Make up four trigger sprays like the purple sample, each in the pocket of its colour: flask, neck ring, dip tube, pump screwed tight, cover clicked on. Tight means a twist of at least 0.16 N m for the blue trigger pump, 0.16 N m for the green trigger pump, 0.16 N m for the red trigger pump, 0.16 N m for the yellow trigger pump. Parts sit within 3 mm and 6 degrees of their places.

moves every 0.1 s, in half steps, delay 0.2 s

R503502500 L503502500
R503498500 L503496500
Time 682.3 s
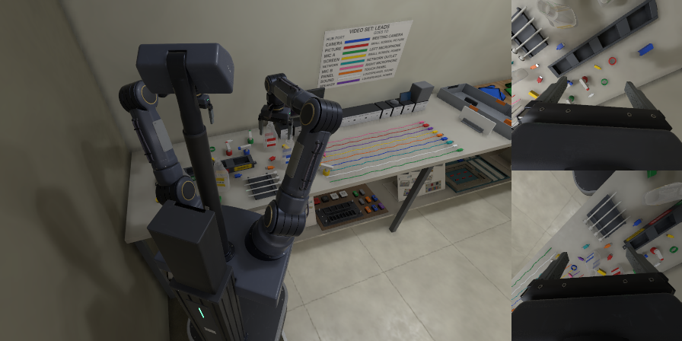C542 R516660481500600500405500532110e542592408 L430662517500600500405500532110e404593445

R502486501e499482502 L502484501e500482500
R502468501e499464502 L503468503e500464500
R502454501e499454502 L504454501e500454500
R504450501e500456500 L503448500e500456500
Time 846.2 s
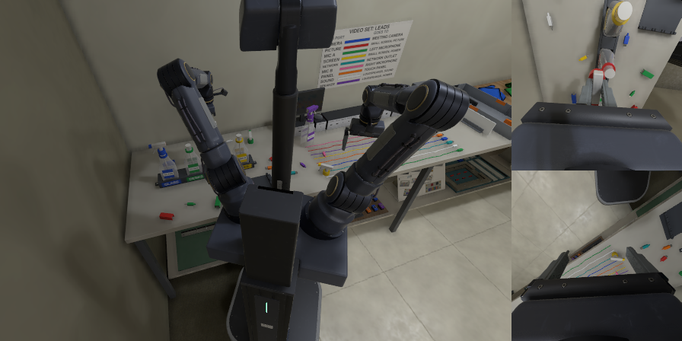C542 R596659451500600500403500524110e595570379 L441670516500600501533501406016e437579446

L508522475
L502520491
L498518499
L498516499
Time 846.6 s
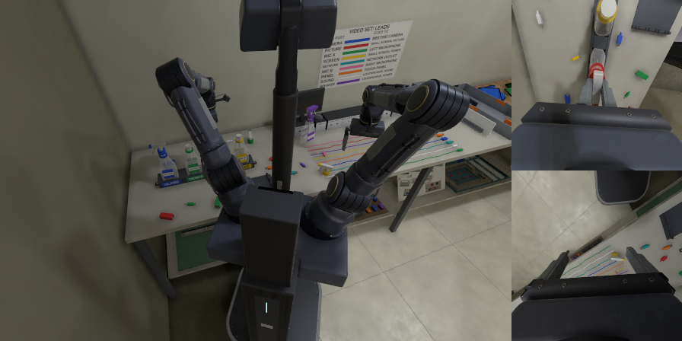C542 R596659451500600500403500524110e595570379 L444674510500600501534501406016e438576442

L500514497
L501514498
L500510500
hold
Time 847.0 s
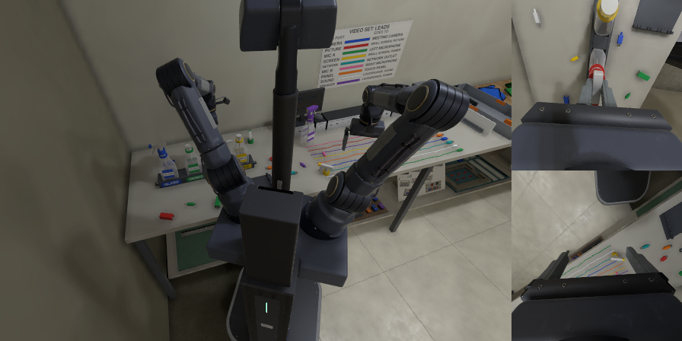C542 R596659451500600500403500524110e595570379 L444677510500600501534501406016e437577443

hold
hold
L501502498500524500500
L501504498500550500500
L500504500500578500500
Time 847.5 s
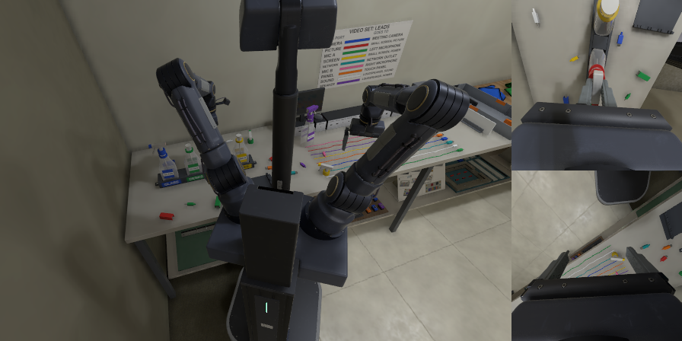C542 R596659451500600500403500524110e595570379 L444678510500600500534500406016e437578444

L498504499500600500500
L500504497500608500500e481506497
L500504497500610500500
L500504500500610500500
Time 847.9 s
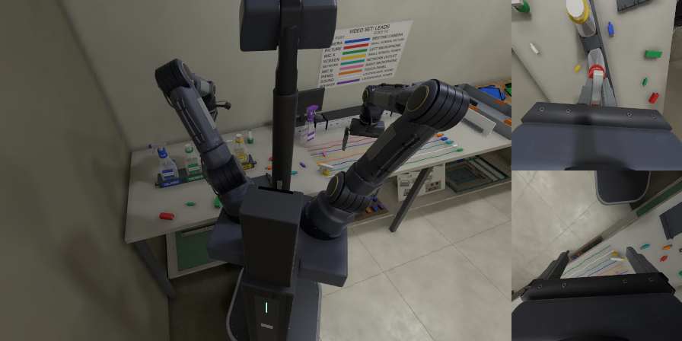C542 R596659451500600500403500524110e595570379 L444678510500600500481500402016e436578444

L500504500500612500500
L500504500500612500500
L498504499500610500500
L500504497500614500500
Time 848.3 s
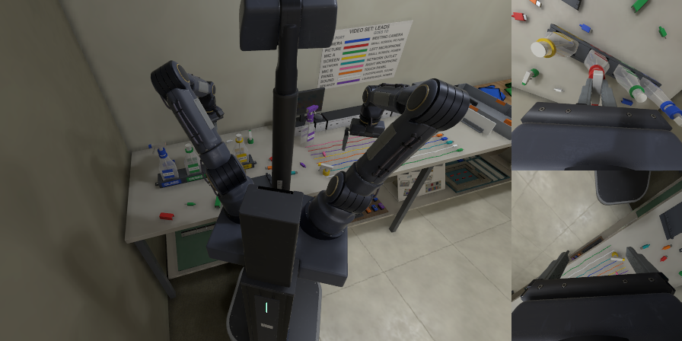C542 R596659451500600500403500524110e595569379 L444678510500600500415500447016e433579444

L500504497500614500500e483510498
L500504500500610500500
L500504500500610500500
L498504499500612500500
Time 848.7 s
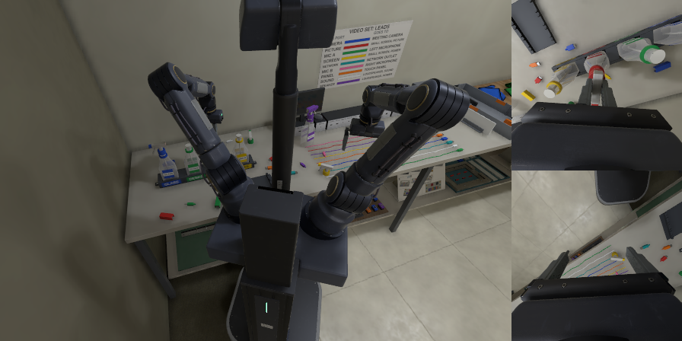C542 R596659451500600500403500524110e595569379 L444678510500600500404500527016e430581443

L498504499500612500500
L498504499500610500500e480512499
L500504500500610500500
L498504499500610500500
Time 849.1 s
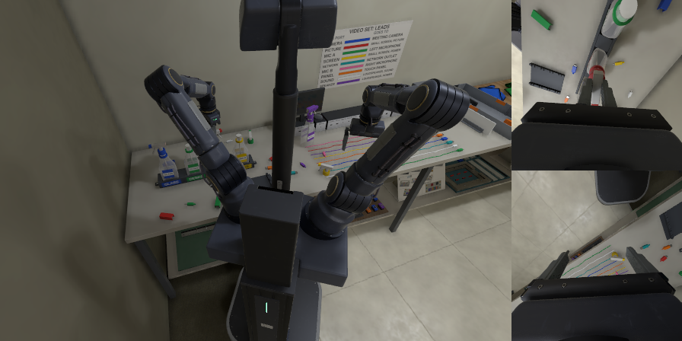C542 R596659451500600500403500524110e595569379 L444678510500600500454501589016e427583443

L498504499500612500500
L498504499502610501500e480516499
L500504500502610501500
L500504500500610500500
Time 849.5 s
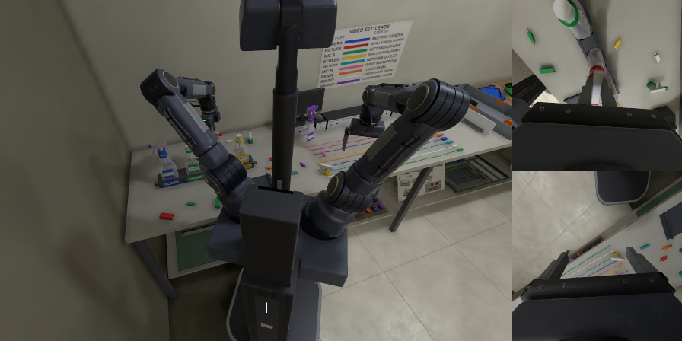C542 R596659451500600500403500524110e595569379 L444678510500600499533500594016e423585443

L500504500500610500500
L498504499500592500500
L500504497500572500500
L501504498500550500500e486512501
